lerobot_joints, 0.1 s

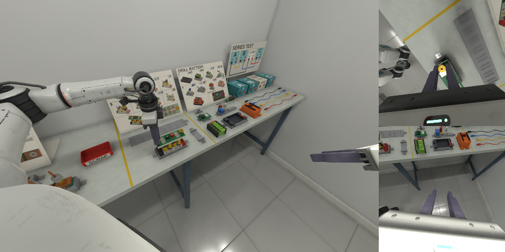R joints 80 62 -70 106 -95 66 4, 557 -226 183, 45 36 -82, 63 -77 0, 36. L joints 89 68 -89 106 -90 90 164, 434 350 102, 0 0 -100, 81 58 0, 23. Torso joints 386. Base. Head 27 40. Camera 146 39 515, 68 35 -64, 46 -89 0
{"right_j1.pos": 79.5, "right_j2.pos": 61.5, "right_j3.pos": -70.4, "right_j4.pos": 105.5, "right_j5.pos": -94.6, "right_j6.pos": 66.4, "right_j7.pos": 3.9, "right_grip.pos": 28, "left_j1.pos": 88.9, "left_j2.pos": 67.7, "left_j3.pos": -88.6, "left_j4.pos": 105.8, "left_j5.pos": -90.2, "left_j6.pos": 90.5, "left_j7.pos": 163.8, "left_grip.pos": 18, "t1.pos": 385.6, "forward.pos": 0.0, "left.pos": 0.0, "turn_left.pos": 0.0, "pan.pos": 27.1, "tilt.pos": 39.9}

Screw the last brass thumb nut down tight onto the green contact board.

{"right_j1.pos": 79.5, "right_j2.pos": 61.5, "right_j3.pos": -70.4, "right_j4.pos": 105.5, "right_j5.pos": -94.6, "right_j6.pos": 66.4, "right_j7.pos": 3.9, "right_grip.pos": 28, "left_j1.pos": 88.4, "left_j2.pos": 67.6, "left_j3.pos": -87.9, "left_j4.pos": 105.8, "left_j5.pos": -90.3, "left_j6.pos": 90.7, "left_j7.pos": 146.8, "left_grip.pos": 0, "t1.pos": 385.6, "forward.pos": 0.1, "left.pos": 0.0, "turn_left.pos": 0.0, "pan.pos": 27.0, "tilt.pos": 39.9}
